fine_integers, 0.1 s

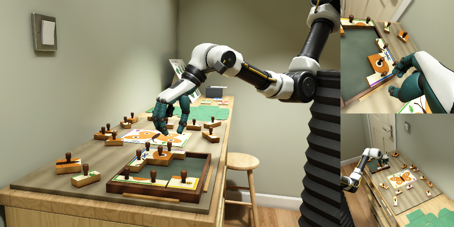R 596 -188 87, 3 1 -100, 100 -8 3, 27, tips 15 26 124, 23 68 125, 6 68 125, -10 40 66, -22 39 59. Base. Camera 945 492 277, -44 -88 -19, -89 45 1
59551,-18772,8736,23054,21201,497,2696,1525,2588,12428,2347,6782,12543,575,6786,12496,-983,4024,6588,-2175,3939,5924,0,0,0

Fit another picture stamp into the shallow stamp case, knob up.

54750,-22464,8670,24873,19154,461,2723,1523,2549,12425,2335,6796,12550,570,6872,12497,-987,4017,6548,-2158,3941,5934,-8,-3,-1
